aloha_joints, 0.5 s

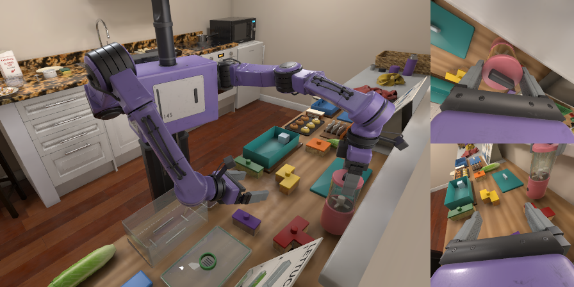R joints 129 2 14 101 99 -65 51, 507 22 165, 5 93 -37, 100 -5 0, 94. L joints 99 18 78 39 -41 -111 -91, 676 219 198, 0 -1 -100, 54 -84 1, 76. Torso joints 722. Base. Camera 919 -370 652, -72 47 -52, 56 83 -3
[1.730, 0.320, 1.358, 0.689, -0.714, -1.931, -1.587, 0.81, 2.247, 0.040, 0.237, 1.754, 1.724, -1.142, 0.884, 1.00, 0.722, 0.000, 0.000, 0.000]

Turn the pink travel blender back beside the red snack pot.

[1.701, 0.316, 1.338, 0.683, -0.733, -1.881, -1.593, 1.00, 2.246, 0.040, 0.237, 1.754, 1.724, -1.143, 0.883, 1.00, 0.722, 0.000, 0.000, 0.000]
